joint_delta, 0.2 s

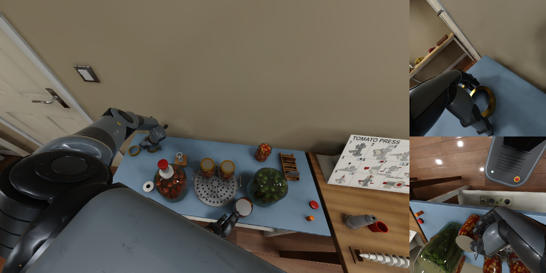R joints 5 18 -96 90 -36 -99 -60, 269 -43 127, 92 -39 -10, -11 -2 -99, 16, tips 17 31 123, 25 63 125, 6 63 125, -13 40 67. L joints 47 49 -110 33 -100 46 -58, 449 564 19, 1 0 -100, 21 -98 0, 90, tips 17 7 124, 28 -100 125, 6 -100 125, -13 -40 67. Torso joints 846. Base. Head 25 53. Camera 117 32 833, 55 25 -80, 42 -91 0

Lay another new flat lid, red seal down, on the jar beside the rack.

R498511502527495497504501t500499500i500500500m500500500r500500500 Lt500501500i500500500m500500500r500500500 B500500500
